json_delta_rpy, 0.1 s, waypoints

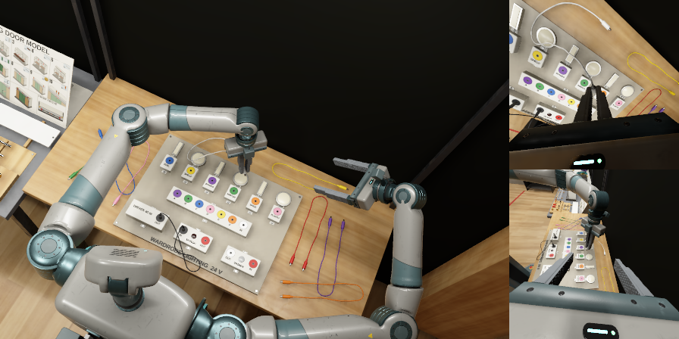R 628 -310 388, 14 80 -58, 98 -17 0, 100. L 643 -52 150, -10 -11 -99, 68 -73 1, 10. Base. Camera -93 -246 1751, 42 9 -90, 42 -90 11

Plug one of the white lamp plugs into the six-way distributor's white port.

{"right": {"position": {"x": -0.1, "y": 0.6, "z": 0.3}, "rotation": {"roll": -0.5, "pitch": -0.1, "yaw": -0.6}}, "left": {"position": {"x": -36.1, "y": -35.1, "z": -8.4}, "rotation": {"roll": 12.4, "pitch": -12.9, "yaw": -26.0}, "grip": 0.00}, "base": {"forward": 0.3, "left": -0.6, "turn_left": 0.0}}
